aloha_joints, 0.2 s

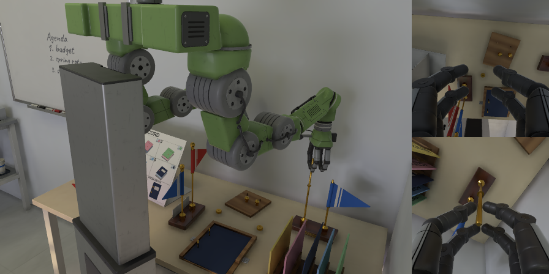R joints -3 20 59 24 46 -130 1, 616 -174 269, -1 -1 -100, 66 75 -2, 7, tips 19 -12 147, 18 11 147, -18 9 146, -18 -8 146. L joints 0 0 87 27 119 149 -130, 548 195 333, 0 0 -100, 35 -94 0, 34, tips 18 25 147, 18 -25 146, -18 -25 146, -18 25 146. Torso joints 836. Base. Camera -428 -737 815, 62 70 -36, 75 -66 2
[-0.006, -0.006, 1.514, 0.469, 2.079, 2.600, -2.267, 0.27, 0.018, 0.025, 0.147, 0.018, -0.025, 0.146, -0.018, -0.025, 0.146, -0.018, 0.025, 0.146, -0.050, 0.357, 1.023, 0.419, 0.811, -2.275, 0.022, 0.06, 0.019, -0.012, 0.147, 0.018, 0.011, 0.147, -0.018, 0.009, 0.146, -0.018, -0.008, 0.146, 0.836, 0.000, 0.000, 0.000]

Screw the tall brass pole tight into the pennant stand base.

[-0.005, -0.007, 1.515, 0.469, 2.078, 2.600, -2.267, 0.27, 0.018, 0.025, 0.147, 0.018, -0.025, 0.147, -0.018, -0.025, 0.147, -0.018, 0.025, 0.147, -0.050, 0.356, 1.024, 0.420, 0.811, -2.275, 0.021, 0.11, 0.019, -0.016, 0.147, 0.018, 0.015, 0.147, -0.018, 0.014, 0.146, -0.018, -0.014, 0.146, 0.836, 0.000, 0.000, 0.000]
